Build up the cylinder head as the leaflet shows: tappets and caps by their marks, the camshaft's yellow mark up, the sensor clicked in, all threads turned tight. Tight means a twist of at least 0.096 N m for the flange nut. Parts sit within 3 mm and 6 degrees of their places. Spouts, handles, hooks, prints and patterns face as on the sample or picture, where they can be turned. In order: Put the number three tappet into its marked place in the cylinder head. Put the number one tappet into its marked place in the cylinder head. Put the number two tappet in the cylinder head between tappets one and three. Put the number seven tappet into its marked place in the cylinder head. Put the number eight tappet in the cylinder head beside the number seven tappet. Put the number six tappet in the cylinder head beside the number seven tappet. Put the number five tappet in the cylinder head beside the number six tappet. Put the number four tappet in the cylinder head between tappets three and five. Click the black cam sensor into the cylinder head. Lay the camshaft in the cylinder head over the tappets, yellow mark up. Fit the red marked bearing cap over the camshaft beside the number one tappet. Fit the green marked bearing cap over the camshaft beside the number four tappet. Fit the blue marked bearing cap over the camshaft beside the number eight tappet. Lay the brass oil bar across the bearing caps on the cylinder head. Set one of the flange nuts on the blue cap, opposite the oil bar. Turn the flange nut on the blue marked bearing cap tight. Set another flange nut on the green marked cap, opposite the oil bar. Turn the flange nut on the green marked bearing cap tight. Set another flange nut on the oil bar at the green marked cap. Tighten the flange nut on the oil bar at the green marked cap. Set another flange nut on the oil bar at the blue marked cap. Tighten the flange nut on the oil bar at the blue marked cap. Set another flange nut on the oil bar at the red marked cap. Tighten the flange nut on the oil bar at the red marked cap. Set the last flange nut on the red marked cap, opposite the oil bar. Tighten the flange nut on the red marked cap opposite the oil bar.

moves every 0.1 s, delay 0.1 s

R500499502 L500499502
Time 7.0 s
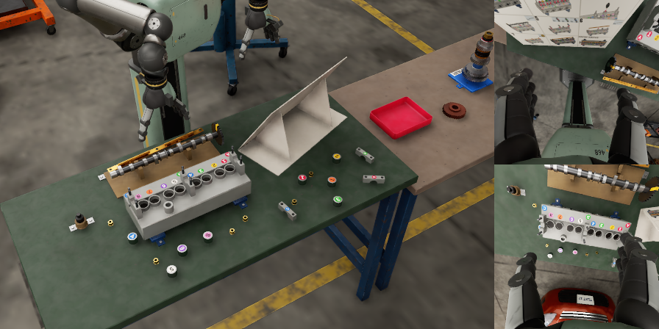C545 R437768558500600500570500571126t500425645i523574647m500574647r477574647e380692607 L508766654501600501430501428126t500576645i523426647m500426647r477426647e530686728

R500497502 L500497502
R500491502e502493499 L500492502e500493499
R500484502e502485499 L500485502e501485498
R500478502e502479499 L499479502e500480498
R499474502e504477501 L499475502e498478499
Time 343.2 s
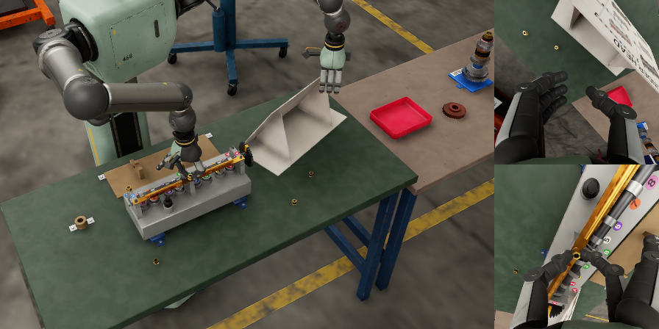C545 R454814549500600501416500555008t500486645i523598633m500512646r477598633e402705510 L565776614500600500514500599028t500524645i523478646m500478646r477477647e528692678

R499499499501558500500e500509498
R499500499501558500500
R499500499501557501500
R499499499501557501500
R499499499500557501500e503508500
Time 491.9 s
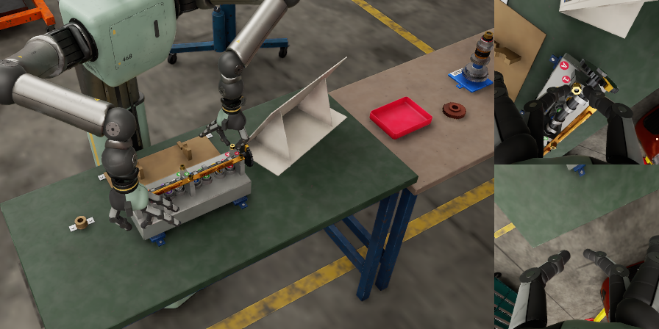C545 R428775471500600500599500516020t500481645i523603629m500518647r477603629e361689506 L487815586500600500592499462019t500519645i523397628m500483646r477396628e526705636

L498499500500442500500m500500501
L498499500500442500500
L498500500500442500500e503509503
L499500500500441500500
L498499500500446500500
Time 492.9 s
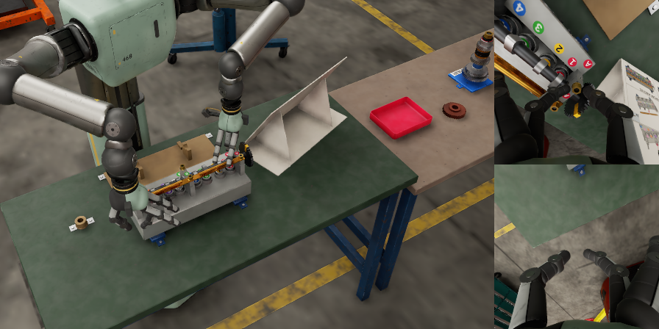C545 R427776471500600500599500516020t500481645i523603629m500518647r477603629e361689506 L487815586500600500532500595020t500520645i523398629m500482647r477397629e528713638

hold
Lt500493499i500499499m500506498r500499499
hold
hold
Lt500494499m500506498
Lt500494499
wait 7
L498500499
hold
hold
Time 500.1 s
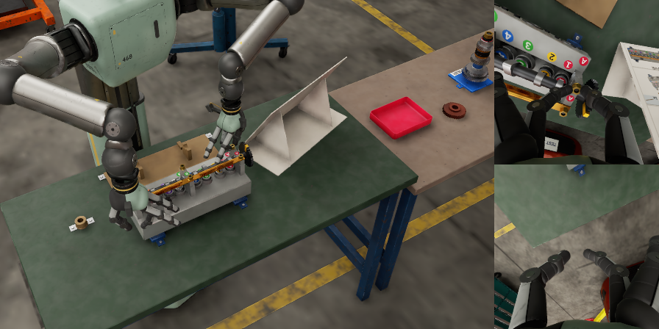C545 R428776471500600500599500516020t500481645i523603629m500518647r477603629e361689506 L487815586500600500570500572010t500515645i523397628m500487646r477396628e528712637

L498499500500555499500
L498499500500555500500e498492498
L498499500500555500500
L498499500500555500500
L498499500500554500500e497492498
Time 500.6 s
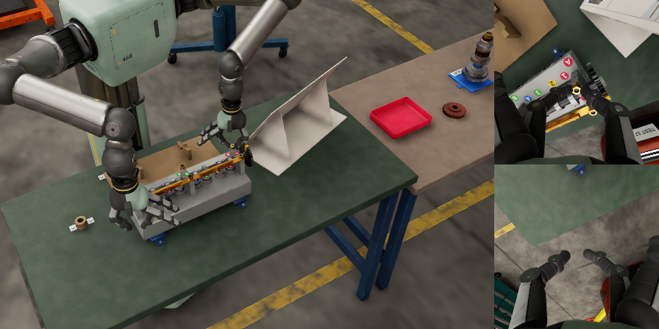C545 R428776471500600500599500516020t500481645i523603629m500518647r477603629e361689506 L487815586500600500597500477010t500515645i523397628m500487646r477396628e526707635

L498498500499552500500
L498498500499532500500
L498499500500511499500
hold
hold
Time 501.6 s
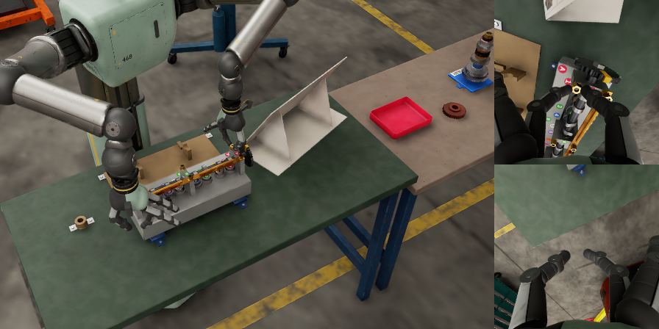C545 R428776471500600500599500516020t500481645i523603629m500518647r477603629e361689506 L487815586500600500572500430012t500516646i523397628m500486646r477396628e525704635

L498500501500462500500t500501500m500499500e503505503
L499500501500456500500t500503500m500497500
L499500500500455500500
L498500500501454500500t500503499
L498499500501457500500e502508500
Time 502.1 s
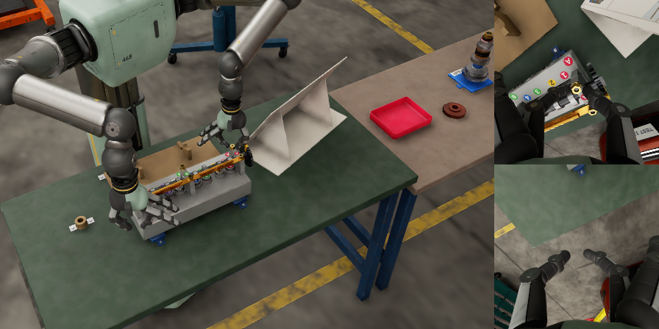C545 R427776471500600500599500516020t500481645i523603629m500518647r477603629e361689506 L487815586501600500600499496018t500518646i523397628m500483646r477396628e526707636

L498499500500473500500i500501501r500501501
hold
L498500501500499500500
hold
Lt500499500m500501500
L498500500t500495500m500504500
L497500499
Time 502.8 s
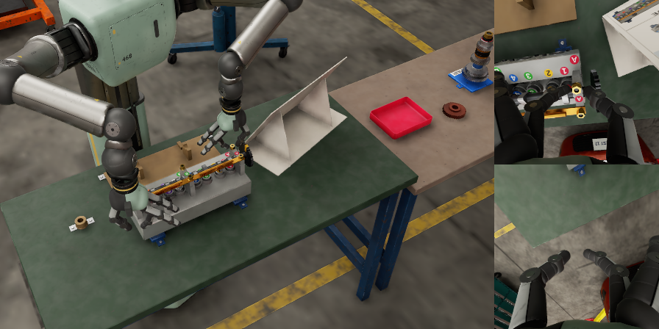C545 R427776471500600500599500516020t500481645i523603629m500518647r477603629e361689506 L487815586500600500596500529020t500520645i523397629m500483646r477397629e527709636

Lt500495500m500504500
L498500500t500495500m500504500
Lt500501500m500504500
Lt500499500m500501500
Lt500489495i500503502m500515493r500503502
L498500500t500479490i500506505m500528484r500506505
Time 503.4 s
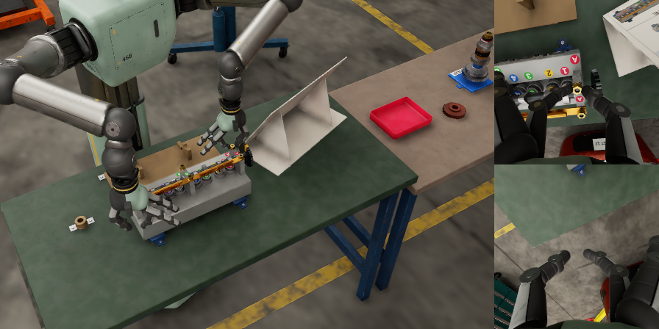C545 R427776471500600500599500516020t500481645i523603629m500518647r477603629e361689506 L487815586500600500596500529011t500516645i523398629m500487647r477397629e527709636

Lt500475487i500498498m500533479r500498498
Lm500532480
Lt500477488
hold
hold
hold
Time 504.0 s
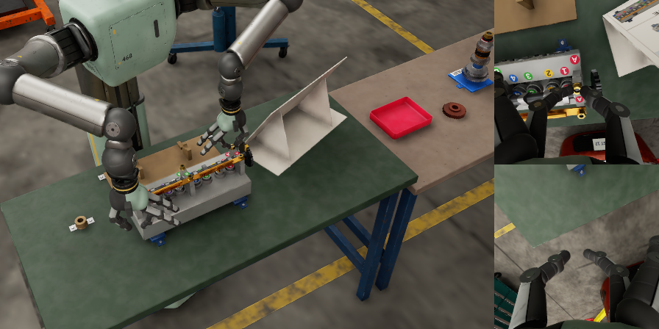C545 R428776471500600500599500516020t500481645i523603629m500518647r477603629e361689506 L487815586500600500596500529007t500514644i523397628m500489645r477396628e527709636

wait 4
L498499500500510500500
L498500500500520500500
L498500500500528500500e498497498
L498500500500533500500
L498500500500538500500
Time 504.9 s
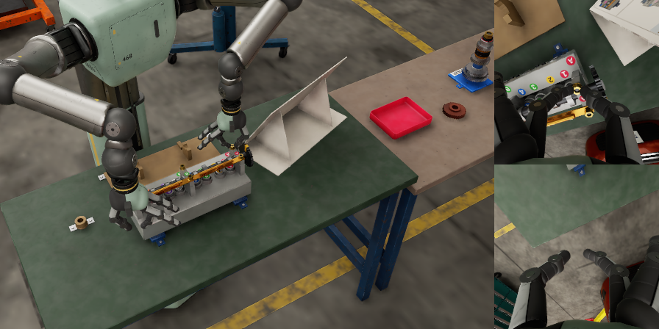C545 R428776471500600500599500516020t500481645i523603629m500518647r477603629e361689506 L487815586500600500600500496007t500514644i523397628m500489645r477396628e527708636

L498500500499541500500e498494499
L498500500499540500500
L498500500500537499500
L498500500500533499500
L498500500500529500500
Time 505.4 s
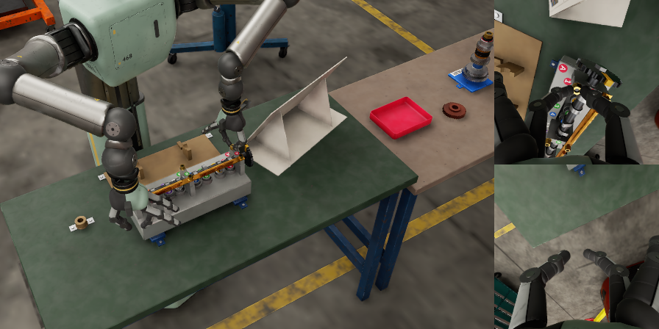C545 R428775471500600500599500516020t500481645i523603629m500518647r477603629e361689506 L487815586500600500572500431007t500514644i523396628m500489645r477396628e525704635

L498500500500526500500
L498500500500523500500e498495498
L498500500500520500500
L498500501500515499500
L498500500500508499500
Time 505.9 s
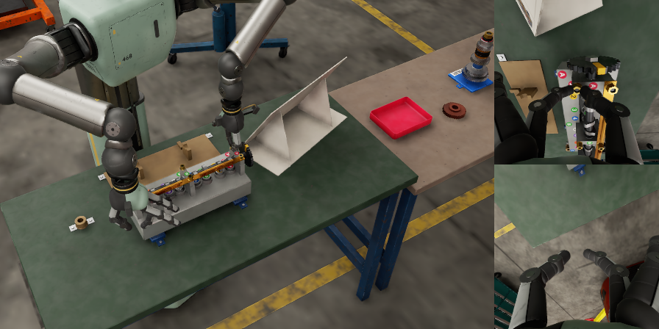C545 R427776471500600500599500516020t500481645i523603629m500518647r477603629e361689506 L487815586500600500536500407007t500514644i523396628m500489645r477396628e524702634

L498500500500503500500
hold
hold
L498499500500496500500t500483492m500525487
L498499500500491500500t500494498m500509497
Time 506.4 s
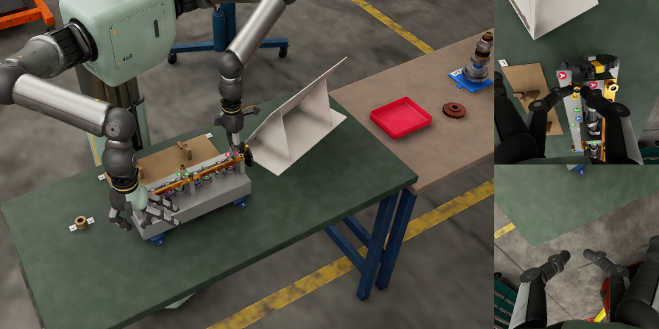C545 R428776471500600500599500516020t500481645i523603629m500518647r477603629e361689506 L487815586500600500533500406007t500514644i523396628m500489645r477396628e524701634

L498499500500491500500t500501500m500500501
L498499501500493500500m500499500
L498498501
L498495500t500501500m500500499
L498490500t500502499m500498499
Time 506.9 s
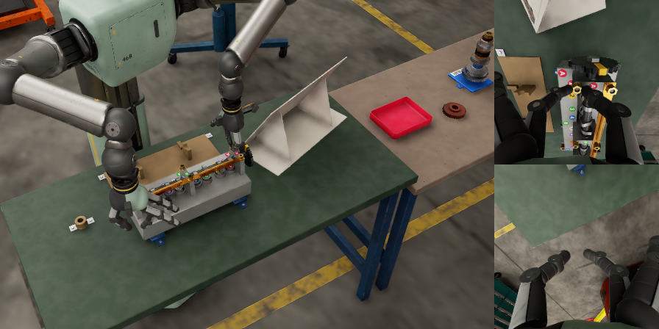C545 R427776471500600500599500516020t500481645i523603629m500518647r477603629e361689506 L487814586500600500544500410012t500516645i523396628m500487646r477396628e525702635

L498487500
L498491500t500503500i500500501m500496500r500500501
hold
L498499500t500502501m500497501
Lr500502501
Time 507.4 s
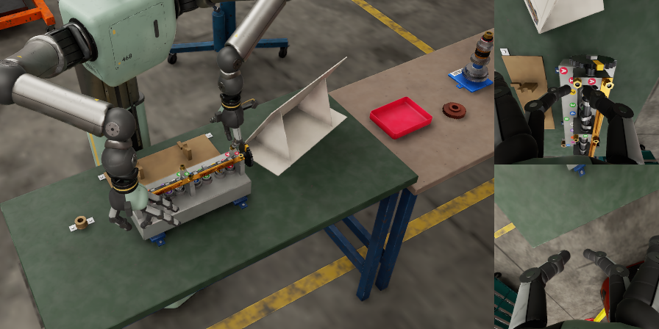C545 R427775471500600500599500516020t500481645i523603629m500518647r477603629e361689506 L487811586500600500544500410018t500519644i523397629m500483646r477396628e525699636

L498498500t500503501m500497501
L499490500t500506500m500494500r500498498
L499480501500499500500t500509500m500491500
L503468502t500511500m500489500r500496496
L508460504500497500500t500512500m500488500e497476520
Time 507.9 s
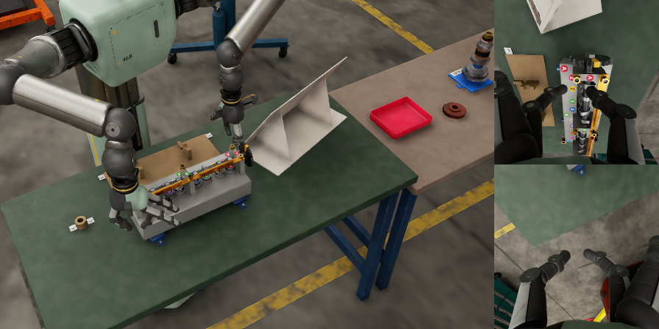C545 R428776471500600500599500516020t500481645i523603629m500518647r477603629e361689506 L487804586500600500545500411031t500525645i523398630m500476646r477399631e524697638

L519456507500492500500t500513500m500488500
L530455510500486500500m500491500r500498498
L540461514500481500500
L549468516501477500500
L554475518501474500500e502498533
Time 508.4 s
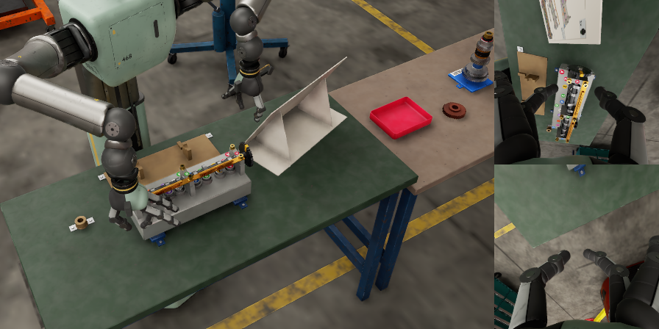C545 R427775471500600500599500516020t500481645i523603629m500518647r477603629e361689506 L504782592500600499565499424058t500539645i523398630m500463647r477401632e525686656

L556480518500472499500e502501529
L557486519500472499500e503506523
L558492520501472499500e503507516
L558496520501474499500e503507509
L558499519500477499500e503508504
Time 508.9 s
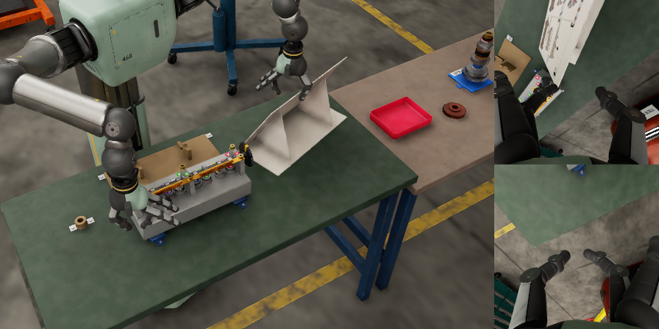C545 R427776471500600500599500516020t500481645i523603629m500518647r477603629e361689506 L536774602500600500595500467059t500539645i523398630m500462647r477401632e526687673

L555502518500480499500e503507499
L549503517500485499500
L536503512500491499500
L522503508500496498500
L510501504
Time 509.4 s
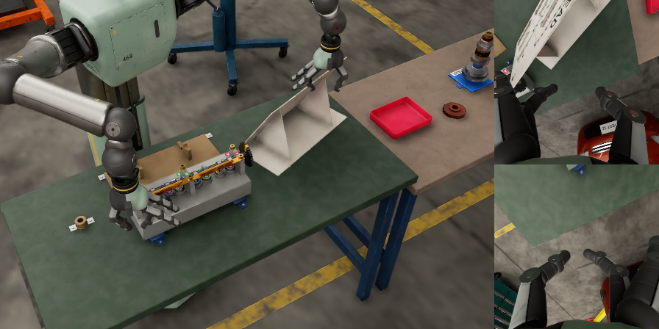C545 R428776471500600500599500516020t500481645i523603629m500518647r477603629e361689506 L562775610499600499600501496059t500539645i523398630m500462647r477401632e528690676

hold
hold
hold
hold
hold
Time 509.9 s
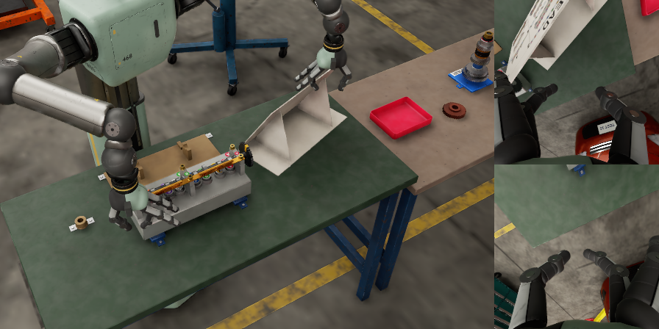C545 R427776471500600500599500516020t500481645i523603629m500518647r477603629e361689506 L564775611501600500600499496059t500539645i523398630m500462647r477401632e528691676

hold
hold
hold
hold
hold
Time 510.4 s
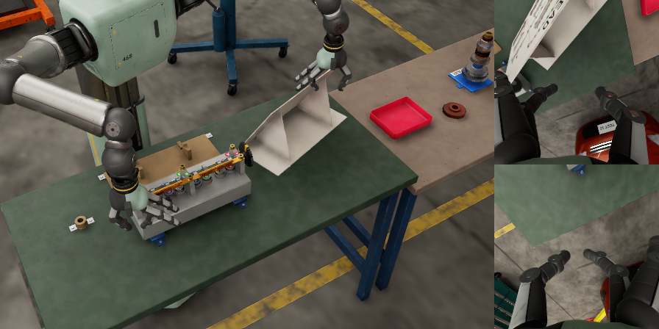C545 R427776471500600500599500516020t500481645i523603629m500518647r477603629e361689506 L564775611501600500600499496059t500539645i523398630m500462647r477401632e528691676

done
